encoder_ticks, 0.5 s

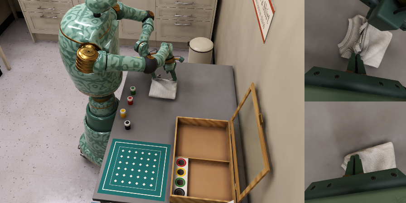R joints 79 -15 -105 62 91 -98 -60, 472 97 54, 30 -18 -94, -10 -98 16, 2. L joints 61 43 -98 134 51 -91 135, 339 104 57, 39 -21 -90, 12 -96 27, 3. Torso joints 351. Base. Camera 498 -1273 1261, -9 69 -72, 99 11 -1
2950,1873,848,2753,3078,935,1361,2,2738,2538,929,3575,2623,1012,3589,3,351,0,0,2048

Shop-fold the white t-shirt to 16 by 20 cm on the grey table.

2943,1870,840,2757,3050,953,1362,2,2729,2538,917,3577,2601,997,3586,0,351,0,0,2048
